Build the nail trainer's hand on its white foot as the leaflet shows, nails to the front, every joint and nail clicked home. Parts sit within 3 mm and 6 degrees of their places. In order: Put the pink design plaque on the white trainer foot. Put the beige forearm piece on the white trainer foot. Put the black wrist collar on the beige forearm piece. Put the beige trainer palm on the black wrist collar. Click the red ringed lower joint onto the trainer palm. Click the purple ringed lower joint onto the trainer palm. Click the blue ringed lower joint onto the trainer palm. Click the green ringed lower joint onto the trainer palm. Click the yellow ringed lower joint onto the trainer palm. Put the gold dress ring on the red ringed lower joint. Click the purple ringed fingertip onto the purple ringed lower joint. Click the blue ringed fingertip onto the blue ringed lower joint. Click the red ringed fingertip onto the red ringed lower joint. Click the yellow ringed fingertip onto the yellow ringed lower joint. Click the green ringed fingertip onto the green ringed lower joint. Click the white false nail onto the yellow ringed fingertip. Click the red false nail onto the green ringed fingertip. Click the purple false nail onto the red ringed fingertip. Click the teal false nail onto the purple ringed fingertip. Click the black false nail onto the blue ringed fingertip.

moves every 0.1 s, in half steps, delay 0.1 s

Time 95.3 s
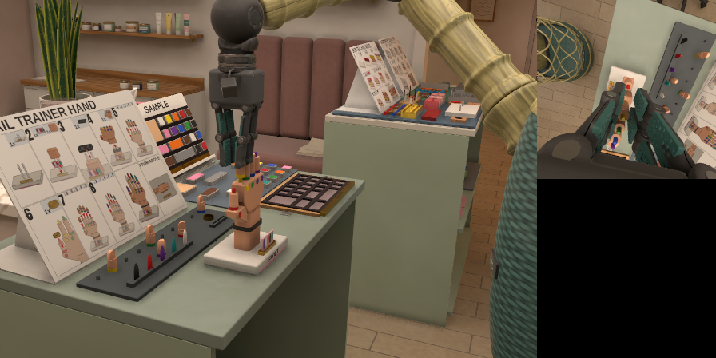C518 R484566492500600496409501541016e567487579

R501512498
R500516500
R499520502
R500522503
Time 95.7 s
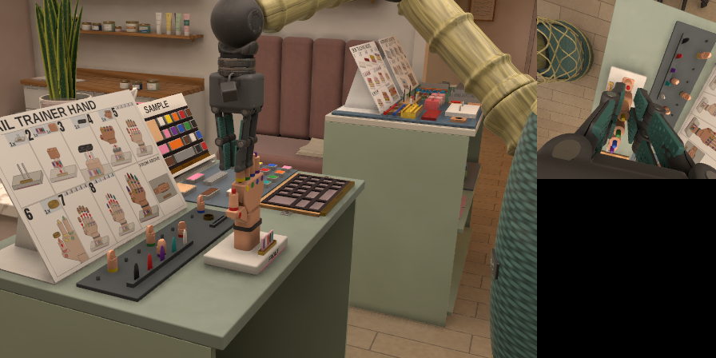C518 R484567492500600497409501541016e567487579

hold
hold
hold
R499508502497502500500
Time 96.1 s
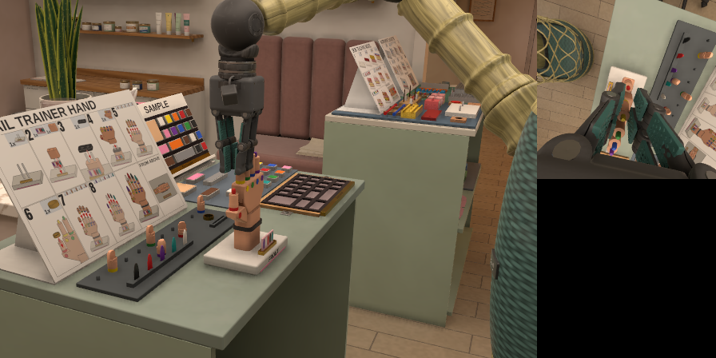C518 R484568492500600497409501541016e566487579

R500502503493502502500
R502496504493500502500
R502492501493500502500
R500492500
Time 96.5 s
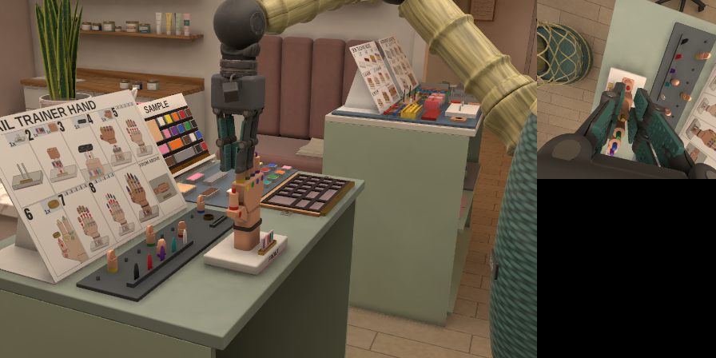C518 R485568493498600493409501541016e568488581

hold
hold
hold
R500502497
R500508497499500502511
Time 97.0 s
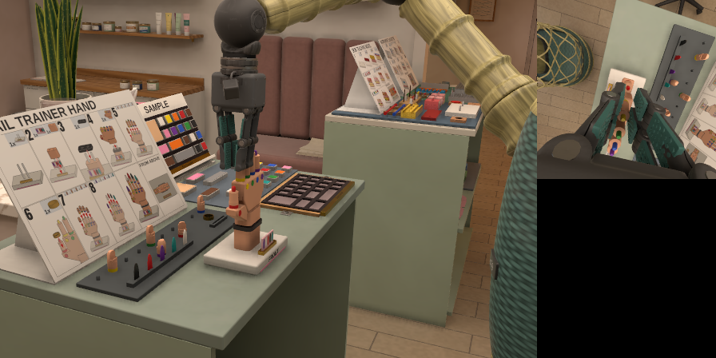C518 R485567493498600492409501541016e569489582

hold
R500500500
hold
hold
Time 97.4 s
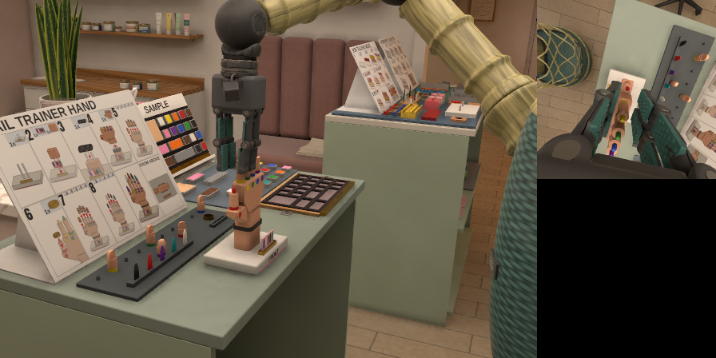C518 R484568493497600491409501541027e569489583

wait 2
R501482498
R501464498e506494499
R501448498e508490499
R498442506501502498500e514486496
